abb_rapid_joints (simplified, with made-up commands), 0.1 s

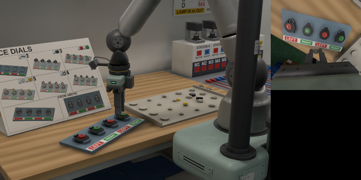R joints -12 19 30 129 -17 35 16, 341 235 92, 1 0 -100, 62 -78 0, 20. Torso joints 509. Base. Camera -608 863 507, 77 -56 -29, -59 -81 0
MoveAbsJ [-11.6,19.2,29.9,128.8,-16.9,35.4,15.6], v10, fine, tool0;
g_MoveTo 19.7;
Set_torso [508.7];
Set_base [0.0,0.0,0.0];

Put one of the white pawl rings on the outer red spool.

MoveAbsJ [-17.4,23.9,30.4,122.3,-19.8,38.3,17.1], v400, fine, tool0;
g_MoveTo 10.8;
Set_base [0.1,0.0,0.0];
